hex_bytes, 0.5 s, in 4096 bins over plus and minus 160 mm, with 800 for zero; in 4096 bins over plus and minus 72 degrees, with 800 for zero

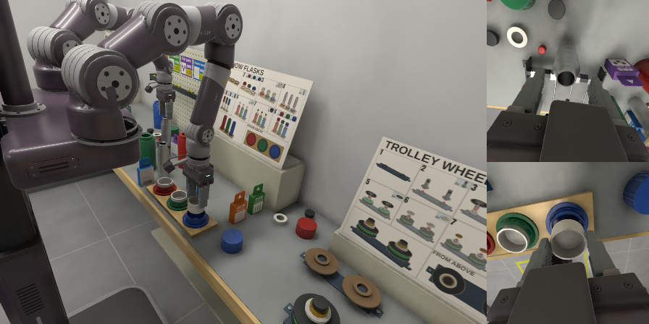R -93 498 684, 0 100 -1, 67 0 -74, 53. L -336 432 1259, 0 100 -1, 65 -1 -76, 66. Base. Camera 598, 5 46 89, 99 -10 0

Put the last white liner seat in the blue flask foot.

8087FA9BD7FE7FA8007BF8037F8B6A8048017F24B2800800800
